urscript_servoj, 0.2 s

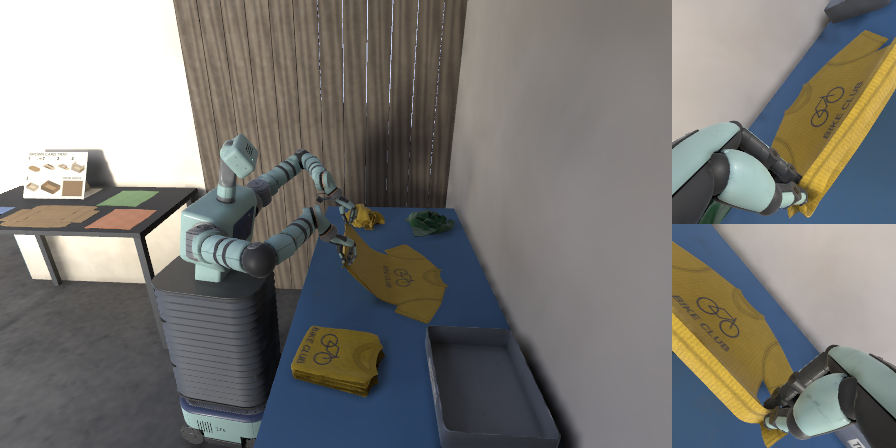R joints 102 59 -71 116 89 -91 102, 542 -76 174, 6 2 -100, 98 18 6, 0, tips 11 33 105, 18 41 105, 2 42 106. L joints 99 93 -76 133 89 -76 89, 494 239 175, 6 0 -100, -99 9 -6, 0, tips 13 -31 105, 18 -42 106, 4 -40 105. Torso joints 165. Base. Camera 745 -1211 848, -19 89 -42, 98 20 -2
servoj([1.7792, 1.0246, -1.2463, 2.0291, 1.5533, -1.5954, 1.7737]) # right
rq_move(255) # right
set_thumb([0.011, 0.033, 0.105]) # right
set_index([0.018, 0.041, 0.105]) # right
set_middle([0.002, 0.042, 0.106]) # right
servoj([1.7349, 1.6146, -1.3189, 2.3144, 1.5528, -1.3241, 1.5465]) # left
rq_move(255) # left
set_thumb([0.013, -0.031, 0.105]) # left
set_index([0.018, -0.042, 0.106]) # left
set_middle([0.004, -0.040, 0.105]) # left
set_torso([0.165])
set_base([0.000, 0.000, 0.0000])

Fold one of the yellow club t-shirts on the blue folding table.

servoj([1.8446, 1.0357, -1.2091, 1.9951, 1.6083, -1.6121, 1.7238]) # right
set_thumb([0.018, 0.070, 0.082]) # right
set_index([0.014, 0.017, 0.090]) # right
set_middle([0.005, 0.029, 0.098]) # right
servoj([1.8083, 1.6266, -1.2760, 2.2640, 1.6555, -1.3673, 1.4903]) # left
set_thumb([0.018, -0.071, 0.082]) # left
set_index([0.014, -0.016, 0.090]) # left
set_middle([0.004, -0.028, 0.097]) # left
